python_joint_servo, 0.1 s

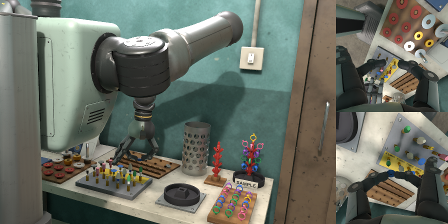R joints 109 20 -121 122 -57 4 65, 401 -67 89, -3 5 -100, -54 84 5, 11, tips 0 -17 129, 23 84 143, 0 12 131, -23 79 145. L joints 121 39 -124 138 -61 12 29, 347 165 147, -9 -4 -100, 90 43 -10, 23, tips 0 21 129, 23 -99 132, 0 -20 130, -23 -102 130. Torso joints 727. Base. Camera -531 -540 500, 91 36 -22, 38 -92 5
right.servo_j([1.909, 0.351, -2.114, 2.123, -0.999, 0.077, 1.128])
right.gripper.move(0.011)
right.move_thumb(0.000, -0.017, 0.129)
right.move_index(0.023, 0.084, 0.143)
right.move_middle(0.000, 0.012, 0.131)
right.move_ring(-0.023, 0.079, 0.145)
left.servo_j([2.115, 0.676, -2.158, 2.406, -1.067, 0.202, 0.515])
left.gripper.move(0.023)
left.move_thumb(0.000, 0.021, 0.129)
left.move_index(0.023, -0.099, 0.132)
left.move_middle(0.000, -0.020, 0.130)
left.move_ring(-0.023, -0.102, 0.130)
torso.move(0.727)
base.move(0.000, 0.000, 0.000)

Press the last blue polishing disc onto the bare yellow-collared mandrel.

right.servo_j([1.919, 0.276, -2.077, 2.240, -0.999, 0.049, 1.075])
right.gripper.move(0.000)
right.move_thumb(0.000, -0.011, 0.126)
right.move_index(0.023, 0.090, 0.139)
right.move_middle(0.000, 0.004, 0.127)
right.move_ring(-0.023, 0.078, 0.145)
left.servo_j([2.116, 0.673, -2.157, 2.405, -1.068, 0.203, 0.517])
left.move_index(0.023, -0.103, 0.129)
left.move_middle(0.000, -0.020, 0.131)
left.move_ring(-0.023, -0.103, 0.129)
